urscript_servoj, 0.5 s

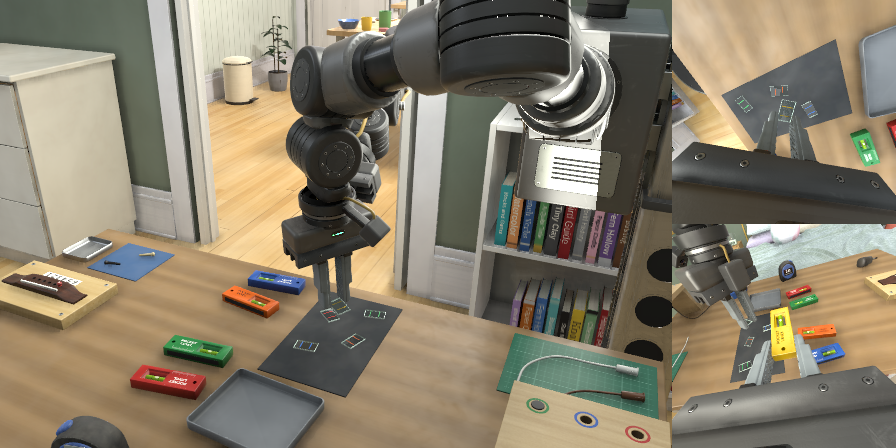R joints 89 -19 -104 83 -12 -11 -84, 386 377 891, 1 90 -43, 100 -1 0, 29. L joints -1 112 -10 130 -65 15 93, 305 499 853, -2 -9 -100, 61 79 -9, 17. Torso joints 597. Camera 17 1115 1280, 38 -82 -43, -91 -42 0
servoj([1.5538, -0.3365, -1.8145, 1.4480, -0.2167, -0.1968, -1.4621]) # right
rq_move(187) # right
servoj([-0.0252, 1.9561, -0.1662, 2.2632, -1.1315, 0.2595, 1.6259]) # left
rq_move(215) # left
set_torso([0.597])

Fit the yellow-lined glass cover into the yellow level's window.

rq_move(255) # right
servoj([-0.0437, 2.0647, -0.0247, 2.2433, -1.1178, 0.4432, 1.3007]) # left
rq_move(226) # left
